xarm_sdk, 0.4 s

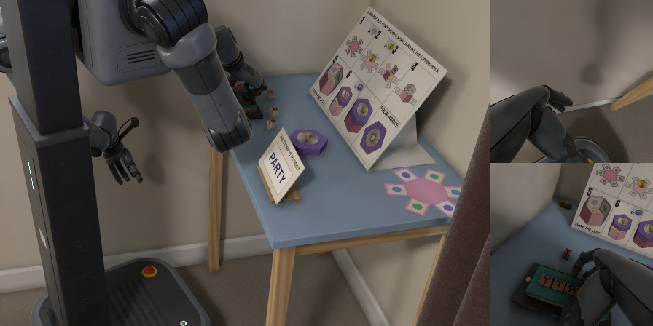R 454 109 809, -2 30 -95, 90 -42 -15, 25, tips 17 18 108, 26 74 109, 6 45 64, -14 42 57. L 168 255 527, 31 -49 -81, -7 -87 50, 96, tips 17 13 122, 29 -106 123, 6 -107 125, -18 -107 121. Camera -363 -1131 1609, 46 68 -57, 85 -53 5
right.set_servo_cartesian([453.9, 108.6, 809.2, -170.9, -15.0, 62.8])
right.set_gripper_position(219)
right.move_thumb(16.9, 18.1, 107.9)
right.move_index(26.4, 73.7, 108.8)
right.move_middle(5.6, 44.8, 63.6)
right.move_ring(-13.5, 42.3, 57.1)
left.set_servo_cartesian([168.3, 254.9, 527.2, 148.6, -17.7, 5.9])
left.set_gripper_position(850)
left.move_thumb(16.9, 12.6, 122.0)
left.move_index(29.1, -106.0, 123.5)
left.move_middle(5.6, -106.9, 124.6)
left.move_ring(-18.0, -107.0, 121.0)

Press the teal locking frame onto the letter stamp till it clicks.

right.set_servo_cartesian([453.6, 108.4, 806.2, -170.8, -14.8, 62.8])
right.set_gripper_position(245)
right.move_thumb(17.1, 15.5, 107.7)
right.move_index(26.4, 74.8, 108.8)
right.move_middle(5.6, 44.8, 63.5)
right.move_ring(-13.3, 41.6, 57.8)
left.set_servo_cartesian([168.4, 254.9, 527.1, 148.6, -17.7, 5.9])
left.move_thumb(16.8, 12.6, 122.0)
